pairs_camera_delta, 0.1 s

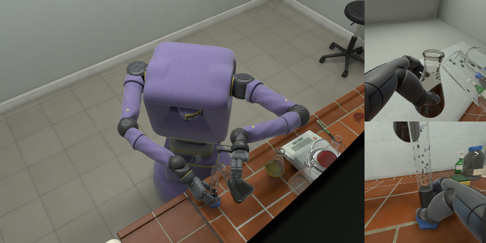R 132 302 1396, 79 47 40, 6 59 -80, 20, tips 18 23 105, 26 58 106, 7 58 106. L 183 199 1188, -6 95 -29, 9 30 95, 47, tips 21 -4 106, 26 -66 107, 7 -66 107. Camera 1291, -3 -66 -75

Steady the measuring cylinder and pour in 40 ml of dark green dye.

R: position x=+0 y=+1 z=+1 rotation rx=+0.3 ry=+0.1 rz=+0.0 grip=-15 thumb thumb_x=-2 thumb_y=+8 thumb_z=-2 index index_x=+0 index_y=-6 index_z=-2 middle middle_x=+0 middle_y=-3 middle_z=-1 | L: position x=+7 y=+3 z=+3 rotation rx=+4.7 ry=-6.1 rz=+2.0 grip=-15 thumb thumb_x=+0 thumb_y=-49 thumb_z=-15 index index_x=+0 index_y=+32 index_z=-14 middle middle_x=+0 middle_y=+20 middle_z=-6
